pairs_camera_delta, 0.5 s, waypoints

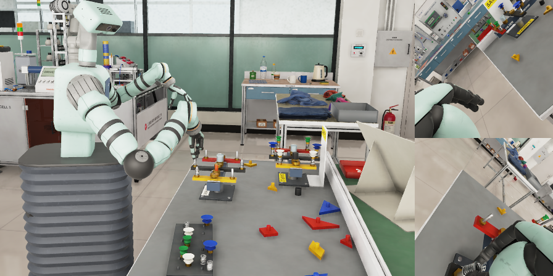R -42 65 1634, -2 98 21, 47 -18 86, 4, tips 14 26 105, 14 48 105, 6 38 52. L -133 -147 2119, -1 97 23, -100 -2 4, 81, tips 13 10 103, 18 -89 104, 3 -90 105. Base. Camera 1382, 1 -97 -23

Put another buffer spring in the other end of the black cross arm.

R: position x=+0 y=+13 z=+3 grip=-4 thumb thumb_x=+1 thumb_y=+12 thumb_z=-3 index index_x=+1 index_y=-10 index_z=-4 middle middle_x=+0 middle_y=+0 middle_z=+0 | L: position x=+0 y=+0 z=+0 | base forward=+0 left=+0 turn_left=+0.0
